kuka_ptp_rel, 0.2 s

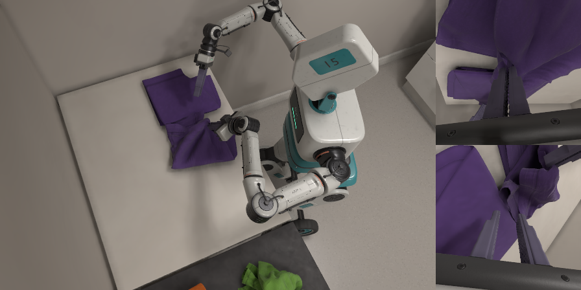R joints 105 67 -99 101 -54 58 -134, 510 -201 904, 25 66 -71, 25 66 71, 28. L joints 99 28 -90 120 -112 64 -126, 456 -47 886, 45 -45 -77, 71 70 0, 3. Torso joints 210. Base. Camera 560 737 2243, -8 -45 -89, -100 6 6

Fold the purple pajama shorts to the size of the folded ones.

L: PTP_REL {A1 -0.55, A2 0.77, A3 -0.37, A4 0.46, A5 -0.64, A6 -0.41, A7 -0.20}
L: GRIP(1.9)
